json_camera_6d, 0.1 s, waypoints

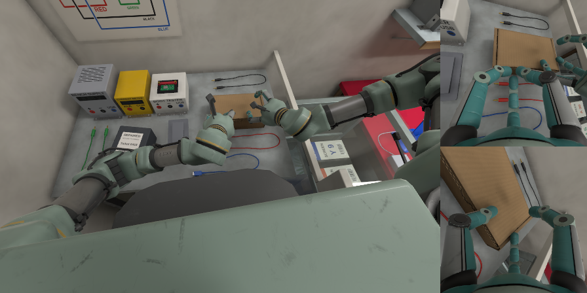R 143 -154 699, -33 -40 85, 75 -66 -2, 62, tips 0 -39 146, 33 19 146, -33 21 147. L 8 -95 625, 12 -41 90, 73 -58 -36, 9, tips 0 13 147, 11 -6 147, -11 -6 146. Base. Head -10 62. Camera 648, 0 -46 -89
{"right": {"position": [0.143, -0.154, 0.699], "rotation": [-0.568, -0.637, -0.521, 0.754, -0.657, -0.018], "gripper": 0.062, "thumb": [0.000, -0.039, 0.146], "index": [0.033, 0.019, 0.146], "middle": [-0.033, 0.021, 0.147]}, "left": {"position": [0.008, -0.095, 0.625], "rotation": [-0.673, -0.702, -0.231, 0.729, -0.579, -0.364], "gripper": 0.009, "thumb": [0.000, 0.013, 0.147], "index": [0.011, -0.006, 0.147], "middle": [-0.011, -0.006, 0.146]}, "base": [0.000, 0.000, 0.000], "head": [-0.168, 1.089]}

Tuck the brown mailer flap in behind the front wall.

{"right": {"position": [0.143, -0.148, 0.705], "rotation": [-0.672, -0.531, -0.516, 0.659, -0.747, -0.089], "gripper": 0.068, "thumb": [0.000, -0.042, 0.147], "index": [0.032, 0.019, 0.147], "middle": [-0.039, 0.020, 0.148]}, "left": {"position": [-0.017, -0.095, 0.609], "rotation": [-0.792, -0.583, -0.181, 0.600, -0.689, -0.407], "gripper": 0.020, "thumb": [0.000, 0.018, 0.147], "index": [0.016, -0.009, 0.147], "middle": [-0.016, -0.009, 0.146]}, "base": [0.000, 0.000, 0.000], "head": [-0.167, 1.085]}
